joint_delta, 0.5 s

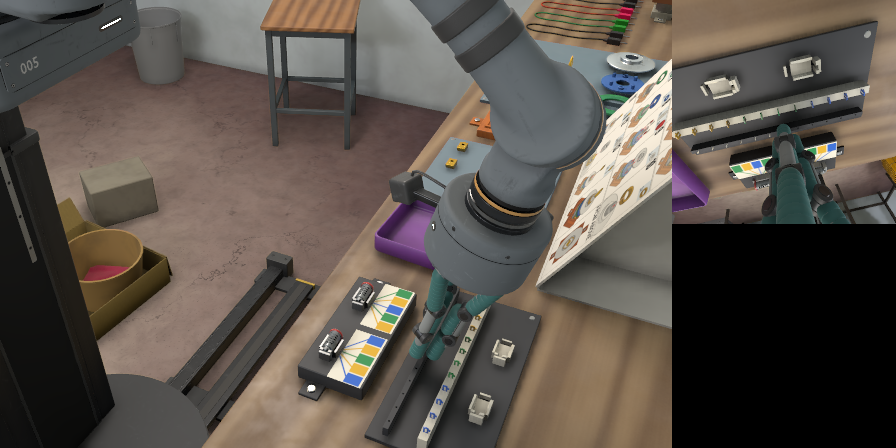R joints 5 -6 74 61 -19 71 -49, 612 -3 838, -27 0 -96, 48 -87 -14, 6. Torso joints 841. Camera 760 -522 1391, -35 72 -60, 90 43 -1

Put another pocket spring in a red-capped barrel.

R497502523473498499502502
